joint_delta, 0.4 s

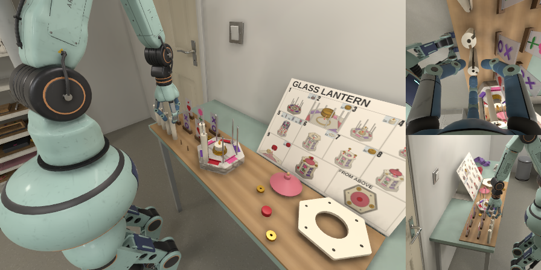R joints -21 20 136 -8 18 65, 296 125 120, 0 0 -100, 80 -59 0, 34, tips 0 -25 147, 22 13 146, -22 13 147. Torso joints 285. Base. Camera 28 -536 513, 44 69 -58, 81 -58 -7

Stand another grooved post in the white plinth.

R501524500487475512484t500508500i493496500m508495500
